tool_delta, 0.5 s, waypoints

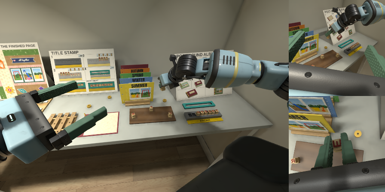R 99 354 519, -26 77 58, 91 1 41, 16. L -131 167 193, 65 7 76, 75 9 -65, 110. Base. Camera 1328, 0 64 77, 100 0 0

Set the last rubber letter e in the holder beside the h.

R453571482544502450494 B500500500
